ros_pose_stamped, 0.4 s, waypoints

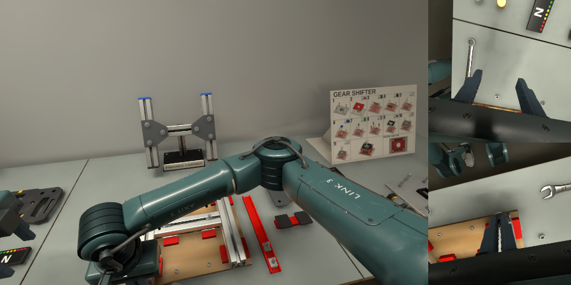R 281 111 915, 0 0 -100, 0 100 0, 6. L 349 336 992, 0 0 -100, 100 0 0, 58. Base. Camera 115 -16 1381, 79 -15 -59, -18 -98 0
right_pose: {position: {x: 0.2811, y: 0.1115, z: 0.9152}, orientation: {x: -0.002, y: 1.000, z: 0.000, w: 0.001}}
right_gripper: {position: 0.0060}
left_pose: {position: {x: 0.3488, y: 0.3356, z: 0.9925}, orientation: {x: -0.707, y: -0.707, z: -0.001, w: 0.000}}
left_gripper: {position: 0.0578}
base: {forward: 0.0000, left: 0.0000, turn_left: 0.000}

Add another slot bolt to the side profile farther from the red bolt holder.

right_pose: {position: {x: 0.3097, y: 0.1117, z: 0.9142}, orientation: {x: -0.006, y: 1.000, z: 0.001, w: 0.001}}
right_gripper: {position: 0.0000}
left_pose: {position: {x: 0.3489, y: 0.3360, z: 0.9927}, orientation: {x: -0.707, y: -0.707, z: -0.001, w: 0.002}}
base: {forward: -0.0004, left: 0.0002, turn_left: 0.000}
